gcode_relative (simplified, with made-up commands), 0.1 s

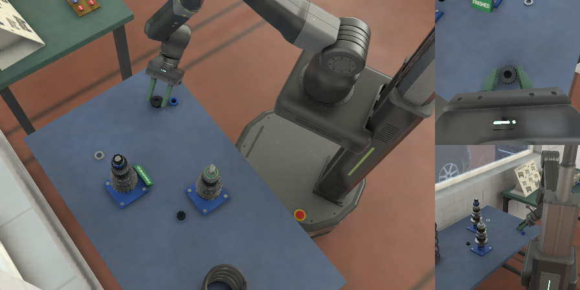R 523 224 25, -6 70 -71, 100 8 0, 42. Base. Camera 85 864 1397, 13 -39 -91, -89 -46 7

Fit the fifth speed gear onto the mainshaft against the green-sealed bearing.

G91 G1 X-3.5 Y2.3 Z17.1 A0.0 B0.0 C0.5 S26.4
